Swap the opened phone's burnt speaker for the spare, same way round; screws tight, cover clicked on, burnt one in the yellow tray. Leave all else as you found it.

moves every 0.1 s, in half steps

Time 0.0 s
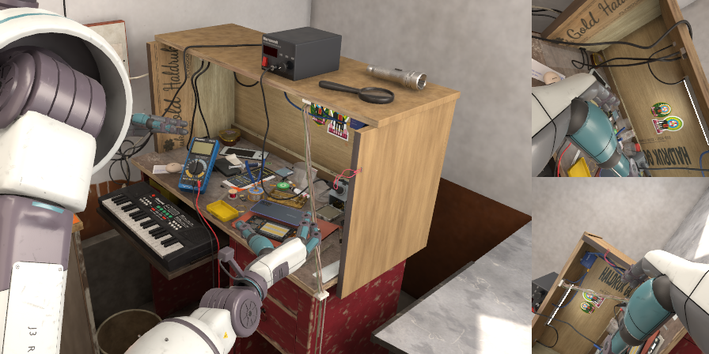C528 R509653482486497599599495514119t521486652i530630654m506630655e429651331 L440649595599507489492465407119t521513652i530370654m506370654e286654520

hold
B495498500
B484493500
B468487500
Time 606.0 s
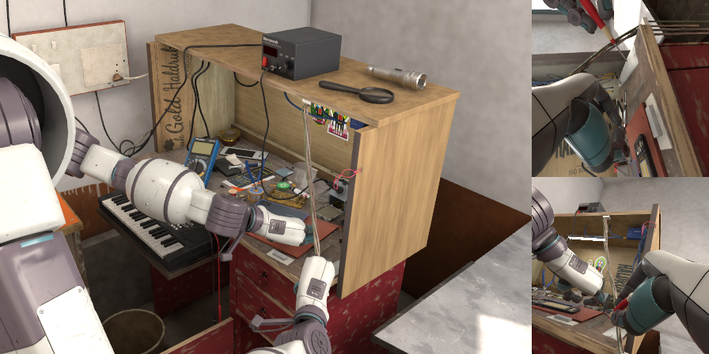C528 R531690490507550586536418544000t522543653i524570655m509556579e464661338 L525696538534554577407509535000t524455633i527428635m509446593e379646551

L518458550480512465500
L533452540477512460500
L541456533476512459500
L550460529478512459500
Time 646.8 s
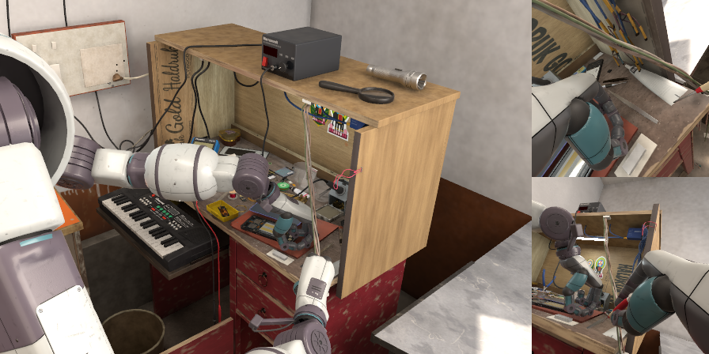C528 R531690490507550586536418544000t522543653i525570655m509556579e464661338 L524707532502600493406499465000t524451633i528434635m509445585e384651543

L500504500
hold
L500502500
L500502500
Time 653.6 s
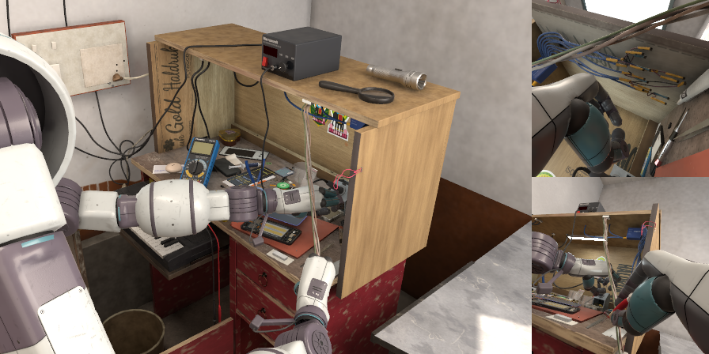C528 R531690490507550586536418544000t522543653i525570655m509556579e464661338 L546686547570551550430565531000t524455633i527428635m508446593e379668518

L433514484479490519500
L440514484473488525500
L448520482466486529500
L455520482464484533500e493446578
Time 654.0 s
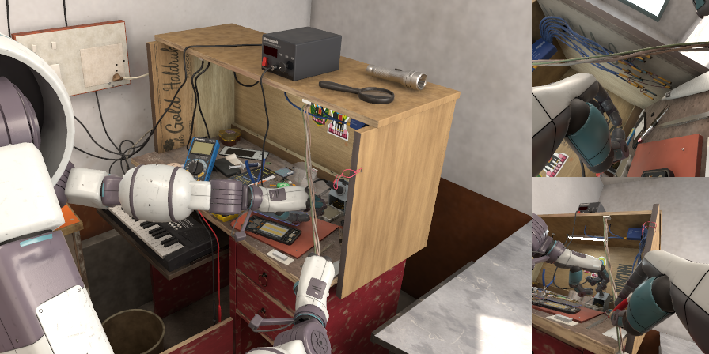C528 R531690490507550586536418544000t522543653i525570655m509556579e464661338 L533690544555571544418556512000t524455633i527428635m508446593e369661536

L460518478464482536500e508454559
L469514477464482536500e521462544
L476514475462482534500e530470528
L480512477462482534500e535476518
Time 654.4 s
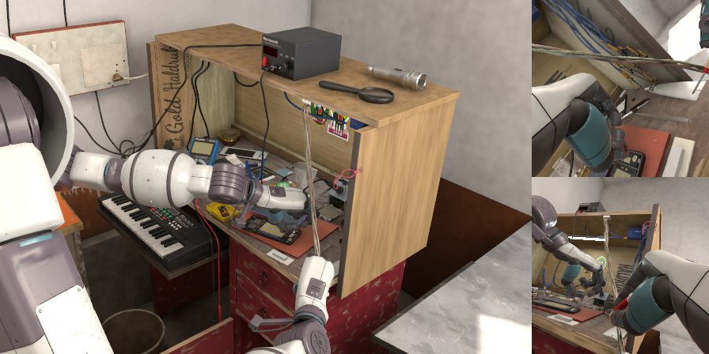C528 R531690490507550586536418544000t522543653i525570655m509556579e464661338 L526694538531591528407536489000t524455633i527428635m508446593e371654545

L482510476462482534500
L484514479464482533500
L489516483465478530500
L493518490468470521500
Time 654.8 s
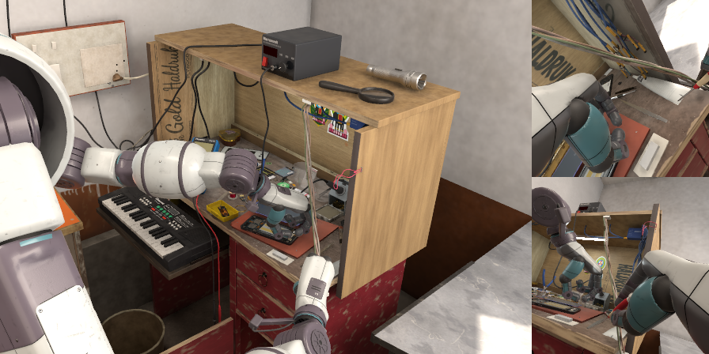C528 R531690490507550586536418544000t522543653i525570655m509556579e464661338 L521698533508599507405510469000t524455633i527428635m508446593e378651545

L498520497473462510500
L498524501478458507500e519522464
L501522504480460506500e521518467
L502522503488474503500e514512477
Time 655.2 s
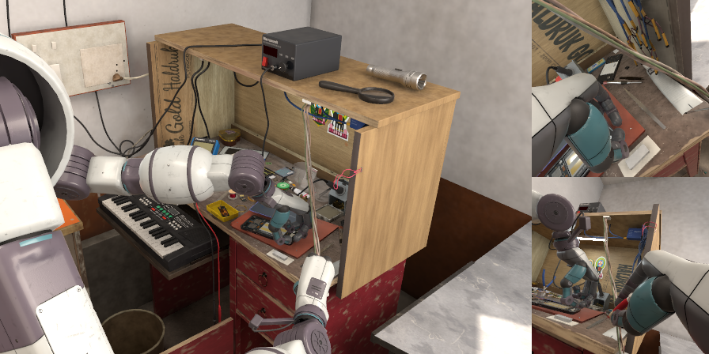C528 R531690490507550586536418544000t522543653i525570655m509556579e464661338 L521702533503600492417499444000t524455633i527428635m508446593e382655538

L502522499
hold
hold
hold
hold
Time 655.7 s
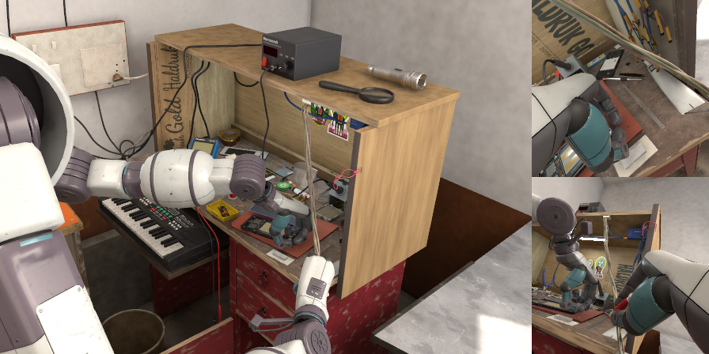C528 R531690490507550586536418544000t522543653i525570655m509556579e464661338 L521704533504600492418498442000t524455633i527428635m508446593e383656537

L506502498
L511502495
L513502491
L510502493
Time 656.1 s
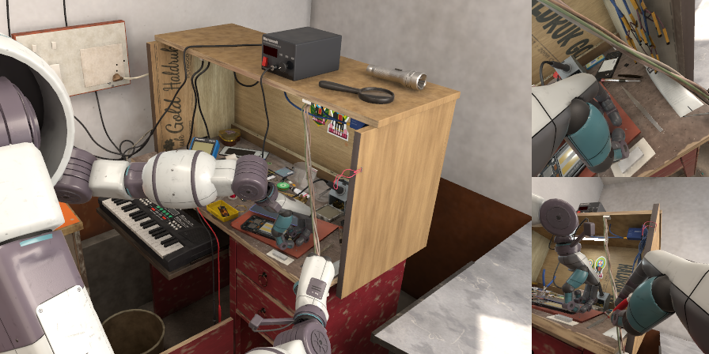C528 R531690490507550586536418544000t522543653i525570655m509556579e464661338 L523705532504600492418498443000t524455633i527428635m508446593e384656536

L507504496
L502506499
hold
L500502500
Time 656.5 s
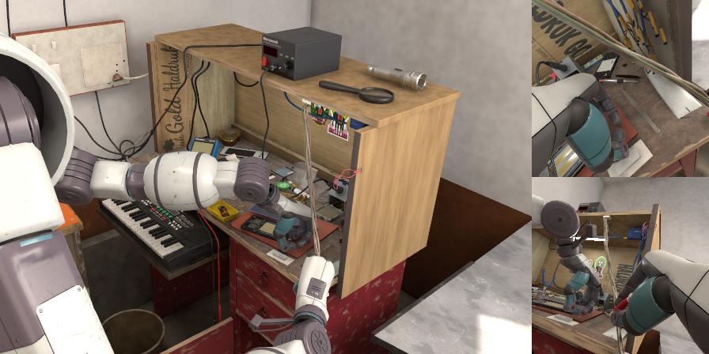C528 R531690490507550586536418544000t522543653i525570655m509556579e464661338 L523706532503600492418498443000t524455633i527428635m508446593e385657535

hold
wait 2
L500504500
L500506500
L497508499
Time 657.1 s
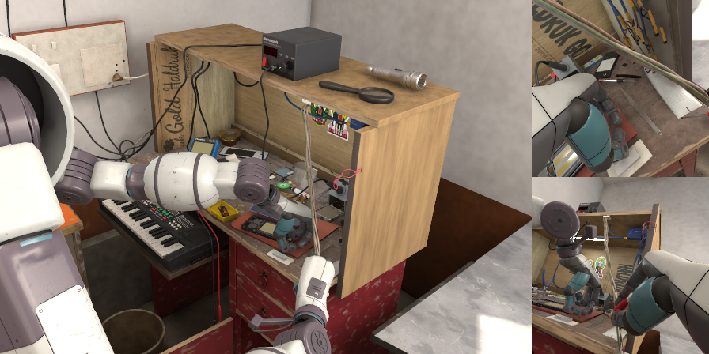C528 R531690490507550586536418544000t522543653i525570655m509556579e464661338 L524706532504600492418499443000t524455633i527428635m508446593e385657535

L498506501
L500506500
hold
L500502500
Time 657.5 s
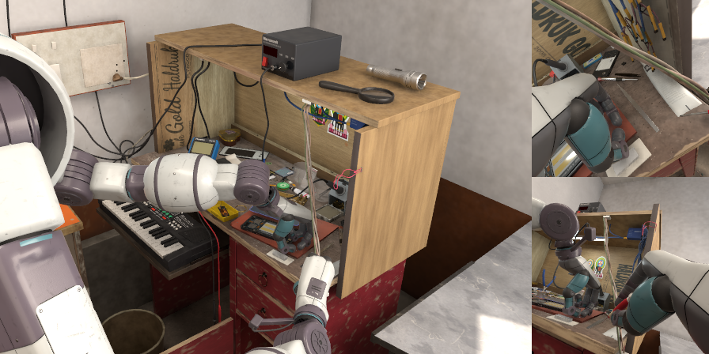C528 R531690490507550586536418544000t522543653i525570655m509556579e464661338 L524707531504600492418499443000t524455633i527428635m508446593e385657535

L498504501
hold
L500504500
L500500500
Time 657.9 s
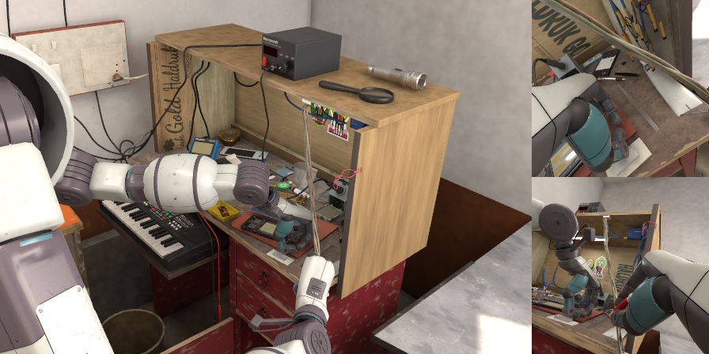C528 R531690490507550586536418544000t522543653i525570655m509556579e464661338 L523708532504600492418499443000t524455633i527428635m508446593e385657535

hold
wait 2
Li500500501
hold
hold
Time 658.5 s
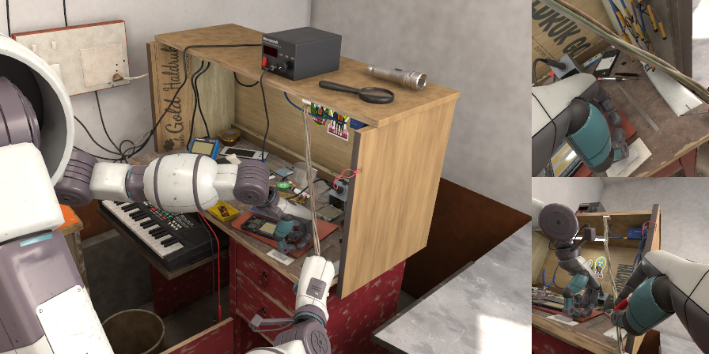C528 R531690490507550586536418544000t522543653i525570655m509556579e464661338 L523707532504600492418499443000t524455633i527429636m508446593e385657535

Lt500497500i500503500
Lt500495500i500505500
Li500505500
Lt500496501i500504500
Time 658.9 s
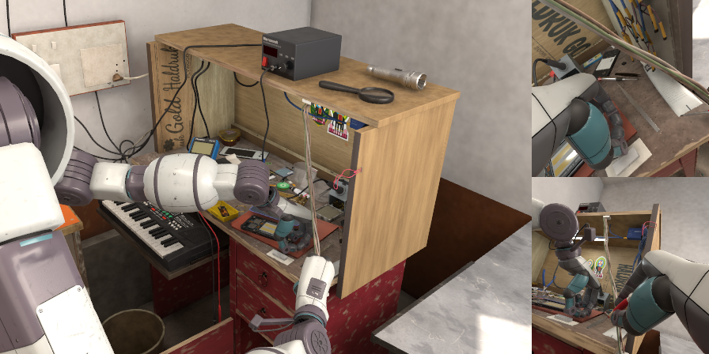C528 R531690490507550586536418544000t522543653i525570655m509556579e464661338 L523707532504600492418499443000t524451633i527432636m508446593e385657535

Lt501500500i500502499
Lt501499499i501503498m500500497
Lm501501496
Lt500498499m501500496
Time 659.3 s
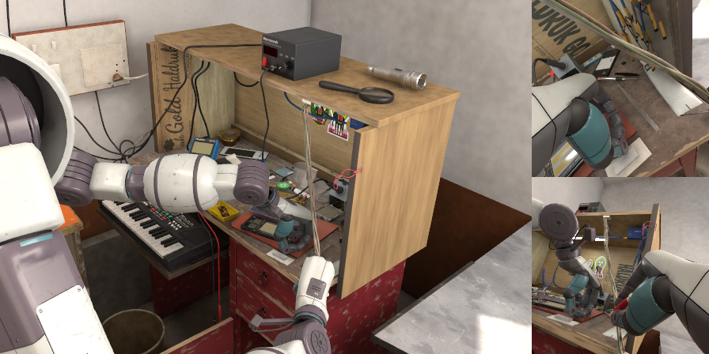C528 R531690490507550586536418544000t522543653i525570655m509556579e464661338 L523708532504600492418499443000t524451633i528434635m509447590e385657535

Li500503499m500500496
hold
Lm500499497
hold
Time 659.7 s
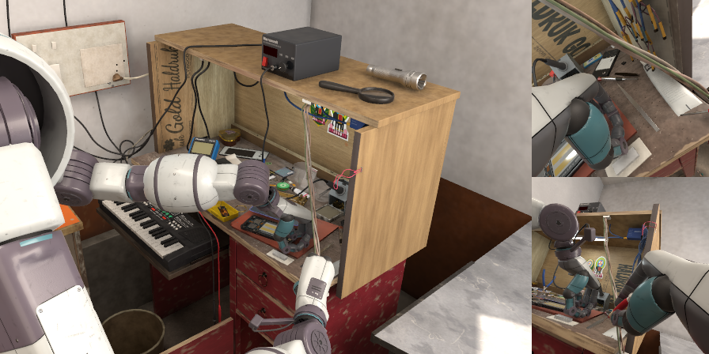C528 R531690490507550586536418544000t522543653i525570655m509556579e464661338 L523708532504600492418499443000t524451633i528434635m509446586e385657535

hold
Lm500500499
L500498500
hold
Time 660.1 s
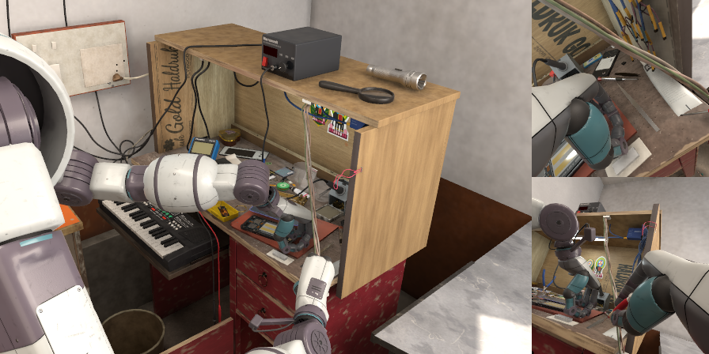C528 R531690490507550586536418544000t522543653i525570655m509556579e464661338 L523707532504600492418499443000t524451633i528434635m509445585e385657535

L500496500
hold
L500496500
L500496500
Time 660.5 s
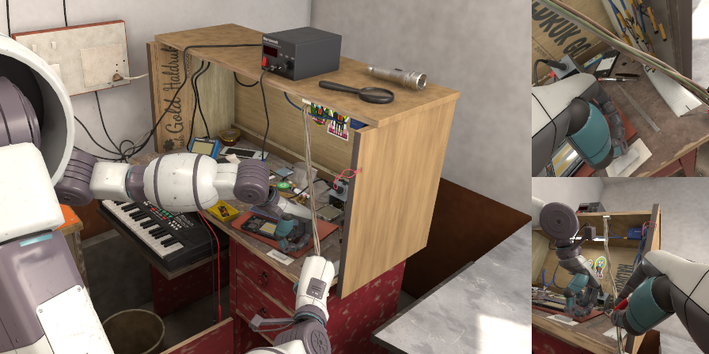C528 R531690490507550586536418544000t522543653i525570655m509556579e464661338 L523707532504600492418499443000t524451633i528434635m509445584e385657535

L498496501
L495498503
L493500507
L491500508
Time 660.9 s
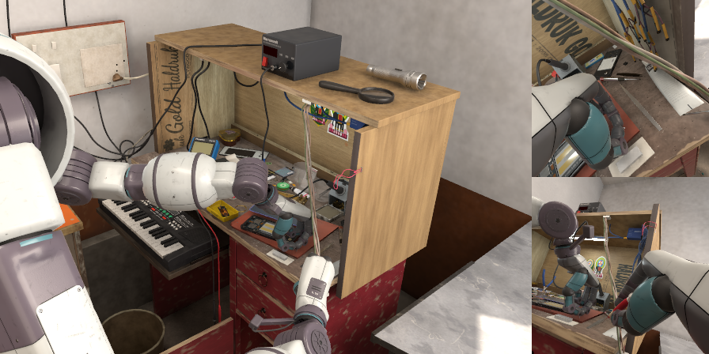C528 R531690490507550586536418544000t522543653i525570655m509556579e464661338 L522706533504600492418499443000t524451633i528434635m509445584e384657535

L493500507
Li500502499
hold
Lm500500501
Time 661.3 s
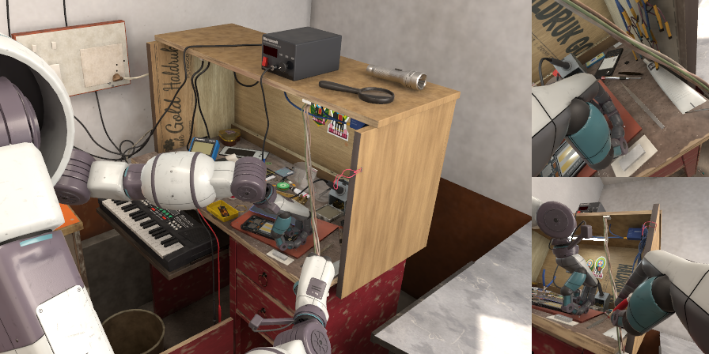C528 R531690490507550586536418544000t522543653i525570655m509556579e464661338 L522706533504600492418499443000t524451633i528434635m509445584e383657536

L498500501
Lt500499499i500501499
hold
hold
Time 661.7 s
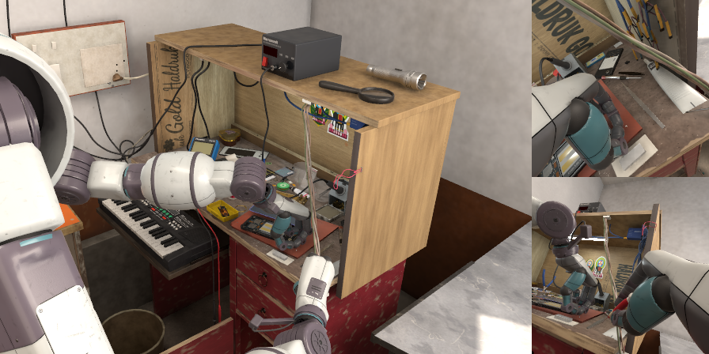C528 R531690490507550586536418544000t522543653i525570655m509556579e464661338 L521706533504600492418499443000t524451633i528434635m509445585e383657536

hold
hold
hold
hold
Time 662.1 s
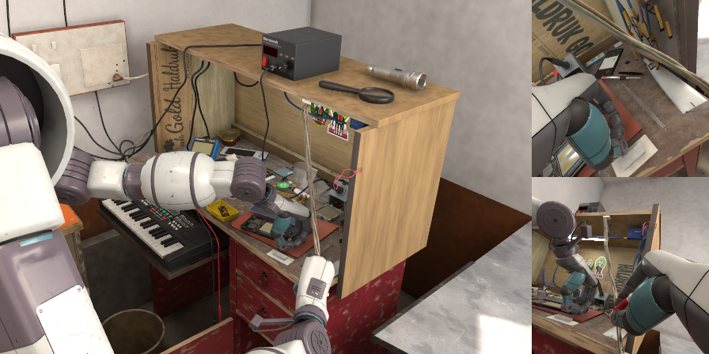C528 R531690490507550586536418544000t522543653i525570655m509556579e464661338 L521706533504600492418499443000t524451633i528434635m509445585e383657536

hold
hold
hold
hold
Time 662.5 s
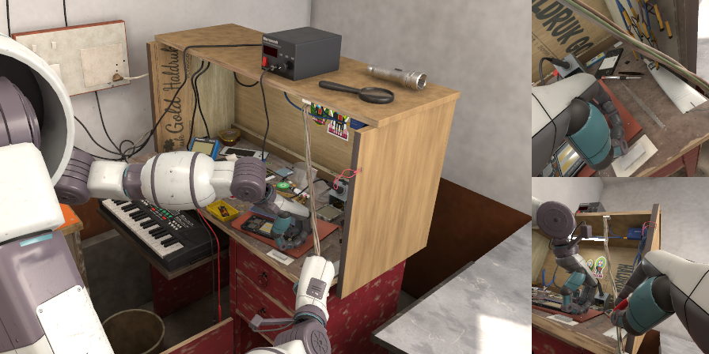C528 R531690490507550586536418544000t522543653i525570655m509556579e464661338 L521706533504600492418499443000t524451633i528434635m509445585e383657536

hold
hold
hold
hold
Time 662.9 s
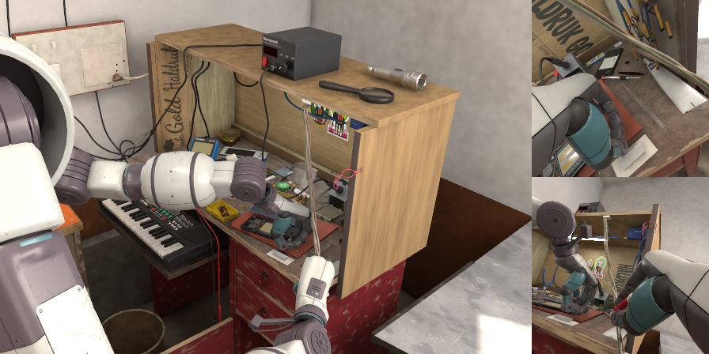C528 R531690490507550586536418544000t522543653i525570655m509556579e464661338 L521706533504600492418499443000t524451633i528434635m509445585e383657536

hold
hold
hold
hold
